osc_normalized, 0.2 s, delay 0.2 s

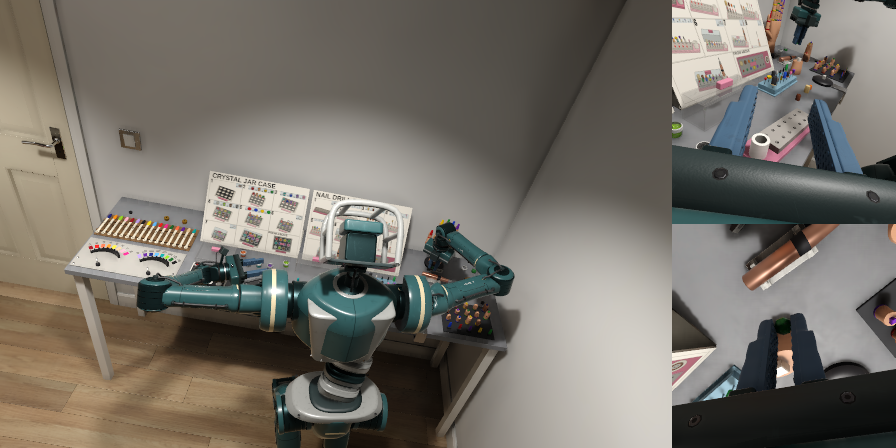R 436 -457 113, 9 -8 -99, -67 -74 0, 13. L 329 242 187, 26 -97 0, -97 -26 1, 44. Base. Camera -845 283 1369, 76 -18 -63, -10 -98 16

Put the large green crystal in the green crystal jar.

[0.000, 0.000, 0.000, 0.000, 0.000, 0.000, 1.00, 0.000, 0.000, 0.000, 0.000, 0.000, 0.000, 0.21, 0.000, -0.160, 0.017]
